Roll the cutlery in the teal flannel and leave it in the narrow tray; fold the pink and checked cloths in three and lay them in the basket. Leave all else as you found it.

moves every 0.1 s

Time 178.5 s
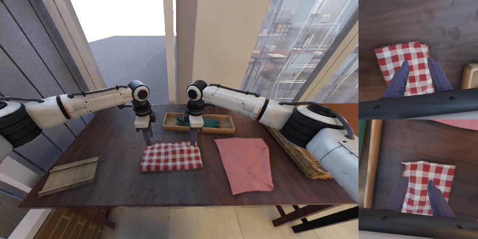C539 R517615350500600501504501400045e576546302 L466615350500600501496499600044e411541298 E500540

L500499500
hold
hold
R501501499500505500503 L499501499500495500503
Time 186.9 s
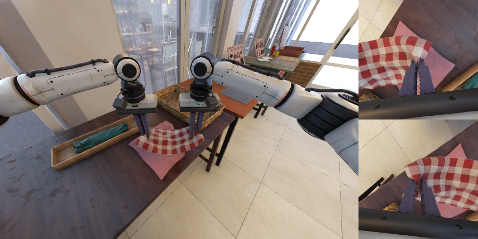C539 R517591339498600500400498496012e582539301 L468591337503600500400503496006e404531294 E500540

B500500423
B500500427
R499500500 B500500431
B500500436
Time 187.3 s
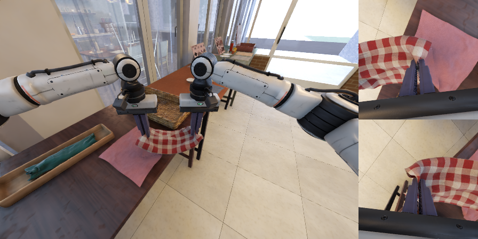C539 R517591339498600500400498496005e584539299 L468591337502600500400502496006e407531297 E500540

B500500441
B500500447
B500500454
L499500500 B500500461
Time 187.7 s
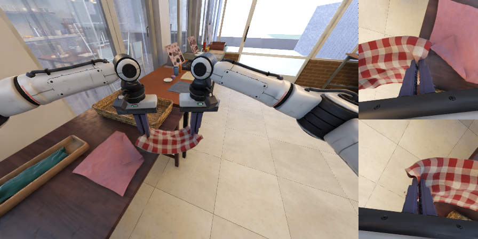C539 R517591339498600500400498496005e581539301 L468591337502600500400502496006e404531294 E500540

R499500500 B500500468
B500500475
L499500500500500500490 B500500484
R499500500 B500500492
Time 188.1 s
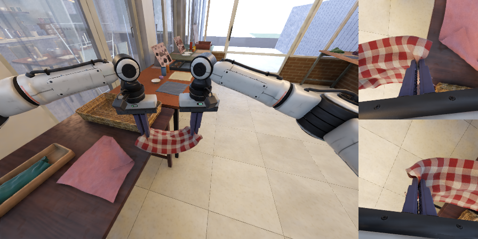C539 R517591339498600500400498496005e581539301 L468591337502600500400502496006e404531294 E500540

B503500496
B512500492
R500500501 L500500500 B525500484
B537499476
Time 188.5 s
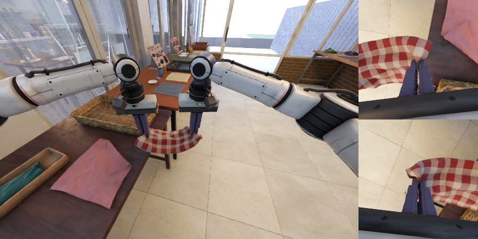C539 R517591339498600500400498496005e581539302 L468591337503600501400503496005e404531295 E500540

R501502502 L501501502499500500500 B547499470
B554498465
B560498461
L501501501 B564498458
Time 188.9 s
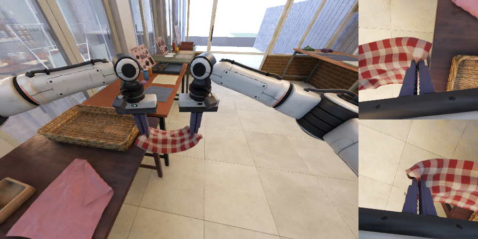C539 R517591339498600500400498496005e583539303 L468591337503600500400503496005e406531299 E500540

R501500500 B565498458
B562497459
B558497462
B552498466
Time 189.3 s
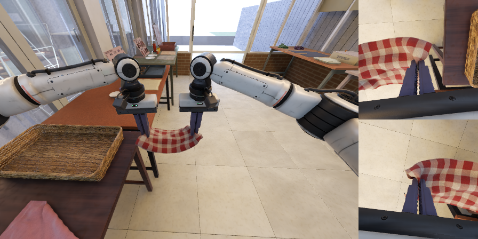C540 R517591339498600500400498496005e581539301 L468591337502600500400502496005e404531294 E500540

B544499471
B533499478
R499499499 B522500485
L499499498 B510500494
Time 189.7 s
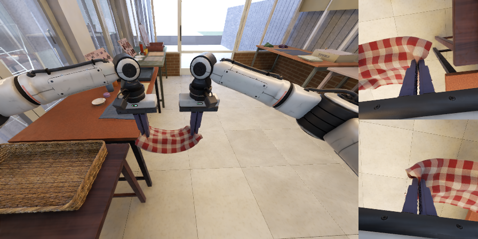C540 R517591339498600500400498496005e581539300 L468591337502600500400502496005e404531294 E500540

B502500502
B500500512
L500499499 B502500521
R499500501 B504500531
